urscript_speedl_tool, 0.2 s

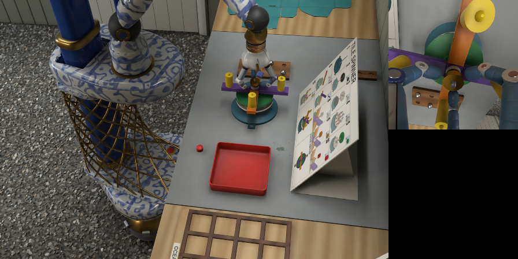R 119 1112 1215, 0 100 0, -89 0 45, 40, tips 0 -28 133, 24 14 133, -24 14 132. Base. Camera 1228, -5 73 68, 100 7 0

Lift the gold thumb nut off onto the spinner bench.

speedl(in_tool([0.002, -0.002, -0.002, 0.01, 0.04, 0.22]), a=5)
rq_move(183)
set_thumb([0.000, 0.000, 0.000])
set_index([0.000, 0.000, 0.000])
set_middle([0.000, 0.000, 0.000])
set_base([0.000, 0.000, 0.00])
